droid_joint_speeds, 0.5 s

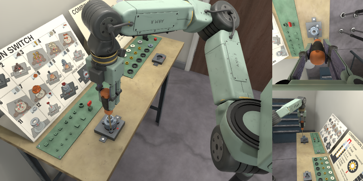R joints 68 114 -66 117 -58 98 151, 596 -4 1014, 1 1 -100, -100 6 -1, 30. Torso joints 610. Base. Camera 359 332 1457, 28 -65 -71, -90 -43 4

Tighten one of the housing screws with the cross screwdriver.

[-0.13, -0.24, 0.15, -0.01, -0.12, 0.25, -1.34, 0.82, 0.001, 0.000, 0.000, 0.000]
